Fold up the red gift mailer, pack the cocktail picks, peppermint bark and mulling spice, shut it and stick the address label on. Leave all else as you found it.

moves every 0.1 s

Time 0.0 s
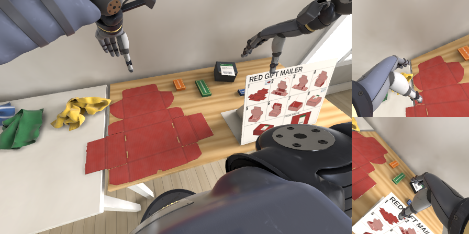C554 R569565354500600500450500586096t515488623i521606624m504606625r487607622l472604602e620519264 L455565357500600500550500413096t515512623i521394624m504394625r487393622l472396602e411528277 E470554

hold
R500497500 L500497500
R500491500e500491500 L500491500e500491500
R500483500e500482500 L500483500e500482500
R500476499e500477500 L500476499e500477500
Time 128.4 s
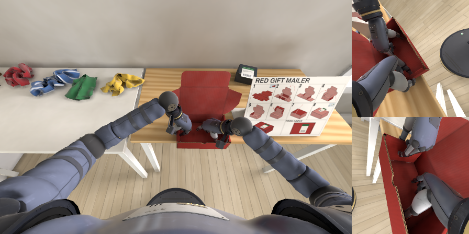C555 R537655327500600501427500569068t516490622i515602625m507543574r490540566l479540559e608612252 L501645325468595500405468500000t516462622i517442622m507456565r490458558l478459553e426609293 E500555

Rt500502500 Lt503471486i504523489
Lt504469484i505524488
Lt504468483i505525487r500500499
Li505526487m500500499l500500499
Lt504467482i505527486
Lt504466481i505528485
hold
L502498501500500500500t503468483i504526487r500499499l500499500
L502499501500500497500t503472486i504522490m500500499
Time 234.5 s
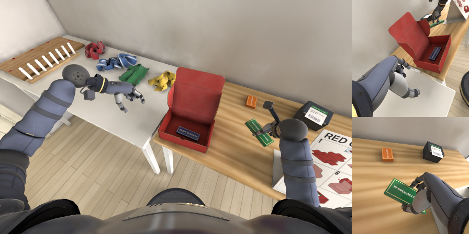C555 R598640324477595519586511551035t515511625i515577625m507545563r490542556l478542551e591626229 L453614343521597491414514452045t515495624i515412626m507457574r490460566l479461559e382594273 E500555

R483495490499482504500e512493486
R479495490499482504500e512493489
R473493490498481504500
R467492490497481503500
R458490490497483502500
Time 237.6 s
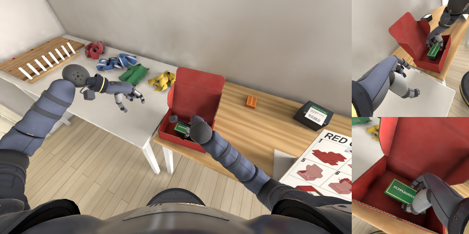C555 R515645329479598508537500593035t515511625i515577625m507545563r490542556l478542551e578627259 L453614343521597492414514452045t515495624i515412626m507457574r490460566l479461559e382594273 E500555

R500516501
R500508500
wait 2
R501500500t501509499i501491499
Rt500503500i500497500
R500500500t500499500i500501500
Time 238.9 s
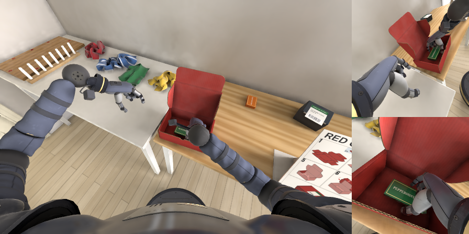C555 R515650330481598508537500593053t514500625i515592626m507543567r490542559l478540553e578627258 L453613343521597492414514452045t515495624i515412626m507457574r490460566l479461559e382594273 E500555

Rm500500506l500500503
Rr500501503l500500503
Rm500501503r500500502l500500502
R500498500r500500502
R499487500499500501500
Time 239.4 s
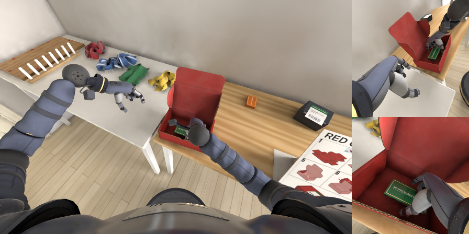C555 R515650330481598508537500593059t515497624i515597626m507544574r490541565l478540558e578627258 L453613343521597492414514452045t515495624i515412626m507457574r490460566l479461559e382594273 E500555

R499474500498499502500r500499501l501500501
R498465501498499502500
R499463499497499502500
R506465487493498505500l500499501e500495511
R514469475490497508500
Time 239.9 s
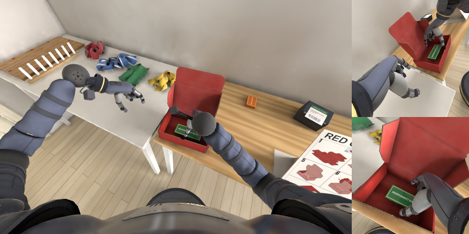C556 R515633328476597501535507593059t515497624i515597626m507544574r490540566l479539559e576626264 L453614343521597491414514452045t515495624i515412626m507457574r490460566l479461559e382594273 E500555

R527477468489497509500
R537486466489499509500
R544493469489501508500e533497471
R548498475490504506500e547487472
R551502488493508504500e560474475
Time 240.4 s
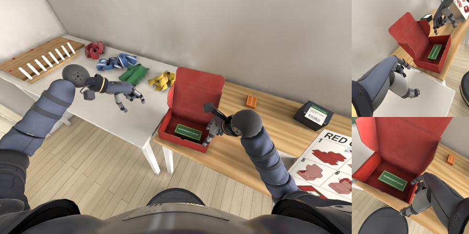C555 R534626311461591484532530590059t515497624i515597626m507544574r490540566l478539560e592623253 L453613343521597491414515452045t515495624i515412626m507457574r490460566l479461559e382594273 E500555

R553505500496512502500e560465478
R550507513499515499500e541472483 L500500500
R545509523501517497500e520485489
R542510527502518496500
R542510528503519495500
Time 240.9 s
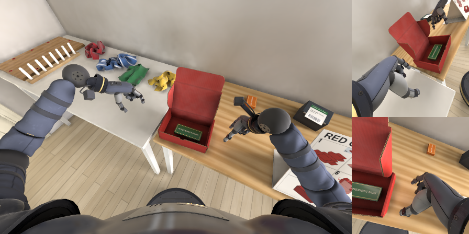C555 R559630319459591493556531577059t515497624i515597626m507544574r490540566l478539560e610612244 L453613343521597492414514452045t515495624i515412626m507457574r490460566l479461559e382594273 E500555

R543510528503519495500
R543511528503519495500
R542510528503518495500
R540510528503518495500
R540509528503519496500
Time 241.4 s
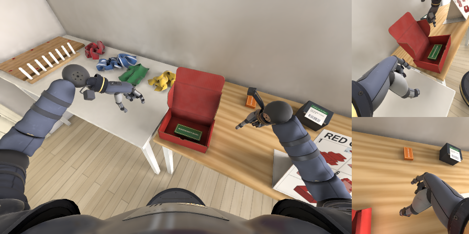C555 R582635334468594511581522555059t515497624i515597626m507544574r490540566l478539560e610612246 L453614343521597492414514452045t515495624i515412626m507457574r490460566l479461559e382594273 E500555

R538509528503519496500
R533507530503518495500
R526505531502518495500e490500527
R520502532502519494500e487500533
R516501533502519494500
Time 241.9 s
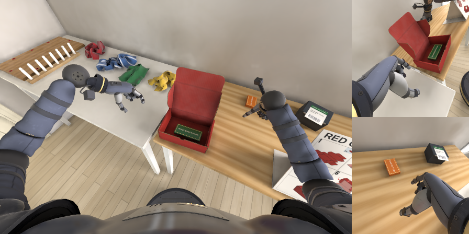C555 R599639351481595523596513525059t515497624i515597626m507544574r490540566l478539560e605613258 L453614343521597492414514452045t515495624i515412626m507457574r490460566l479461559e382594273 E500555

R514500533501518495500
R513500534501518495500e474498538
R513501534501518495500
R513502534502518495500
R515503535502519496500
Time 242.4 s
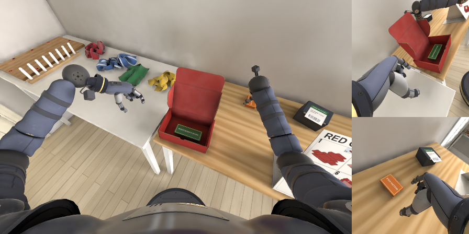C555 R607639369498596529600504492059t515497624i515597626m507544574r490540566l478539560e593610279 L453614343521597492414514452045t515495624i515412626m507457574r490460566l479461559e382594273 E500555

R516505535501519497500
R516507533501517497500
R514507528501514497500
R508505516501509499500
hold
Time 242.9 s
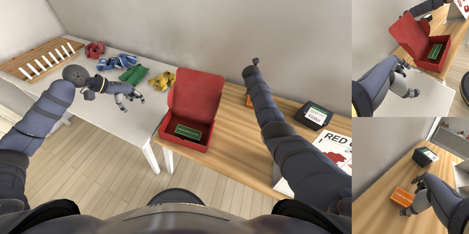C556 R615642384510595528594500466059t515497624i515597626m507544574r490540566l478539560e581598298 L453614343521597491414514452045t515495624i515412626m507457574r490460566l479461559e382594272 E500555

hold
hold
R500510501500502500500t500504500i500496500
R500520502500503500500
R499522502500503499500t500504500i500496500
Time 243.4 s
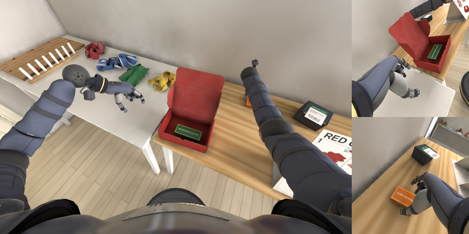C555 R615646385511595528593500463054t515500625i515593626m507544574r490540566l478539560e579597300 L453614343521597492414514452045t515495624i515412626m507457574r490460566l479461559e382594273 E500555

R500519501t500504500i500496500
R499517500501501500500t500504500i500496500
R500515499t500504500i500496500
R500509500t500504500i500496500
Rt500504500i500496500
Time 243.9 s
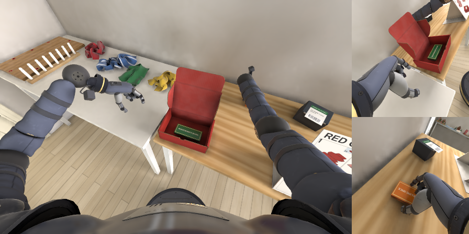C555 R615655385512595529592500461045t515505625i515587626m507544574r490540566l478539560e576596301 L453614343521597492414514452045t515495624i515412626m507457574r490460566l479461559e382594273 E500555

R500500500t500504500i500496500
Rt500504500i500496500
Rt500503500i500496500
Rt500503500i500495500
Rt500503500i500495500
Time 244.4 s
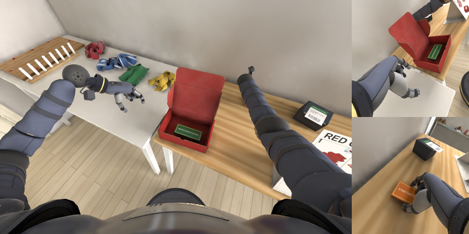C555 R615655385512595529592500461037t515511625i515581626m507544574r490540566l478539560e576596301 L453614343521597492414514452045t515495624i515412626m507457574r490460566l479461559e382594273 E500555

Rt500503500i500495500
Rt501500500i500499500
Rt501505500i501495500m500500499r500500499l500501499
R500498500t500509499i501491499m500500497r500500497l501500497
R499487499t500512499i501489498l501501497
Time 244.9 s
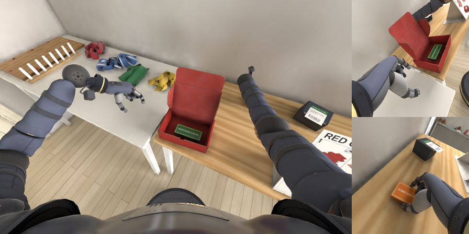C555 R615655385512595529592500461034t515512625i515578626m507544573r490540565l479539559e576596301 L453614343521597492414514452045t515495624i515412626m507457574r490460566l479461559e382594273 E500555

R498477497m500500497r500500497
R493476489500496500500t501513499i501487498m500500497r500500497l501500497
R487481480501491500500m500500497l500500498
R480487472502488500500i501488499m500500497r500500497l500500498e522533460
R475492466503485500500m500500497r500501497l500500498e523532454
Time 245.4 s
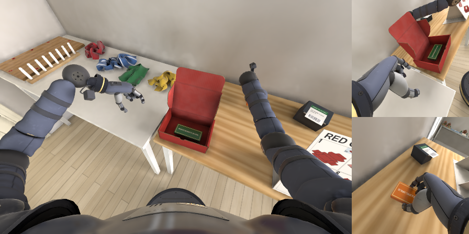C555 R609644378509594532596501471033t515512625i515577625m507544568r490540560l479540555e584607289 L453614343521597491414514452045t515495624i515412626m507457574r490460566l479461559e382594273 E500555

R471496461503482501500e522529450
R470496458502481501500i501488498m500500497r500501498l500501498e521523450
R473495459501480502500e522516452
R478495461500480503500e523509455
R484494463499481504500m500501498r500501499l500501499e524503458
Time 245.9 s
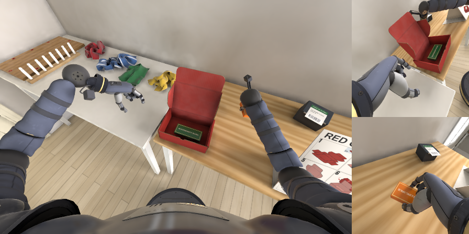C555 R595641357495593536600503505033t515513625i515577625m507544564r490541557l478541552e595617264 L453614343521597491414514452045t515495624i515412626m507457574r490460566l479461559e382594273 E500555

R488493464499481505500
R490493465498480505500
R490492466497481505500r499501499
R489492468496481505500
R486492470496481505500
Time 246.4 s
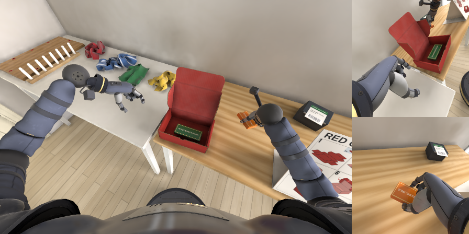C555 R588637338476593527592512538034t515513625i515577625m507545563r490542556l478541551e607615245 L453614343521597491414514452045t515495624i515412626m507457574r490460566l479461559e382594273 E500555

R481491471496481505500e518487478
R474491474495481504500e514489486
R468491476495481504500e508492494
R463491479494482503500e504496503
R460491480494482503500
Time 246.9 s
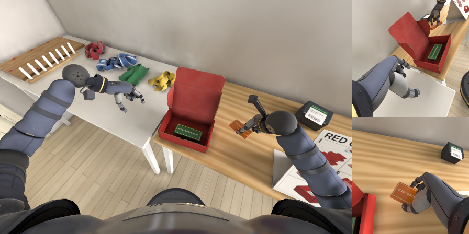C555 R573633324463593508572523565034t515513625i515577625m507545563r490542556l478541551e613610239 L453614343521597492414514452045t515495624i515412626m507457574r490460566l479461559e382594273 E500555

R458491481494481503500
R458491481493481503500
R458490480493482503500
R457490481494482502500
R454491484496481502500e492500530
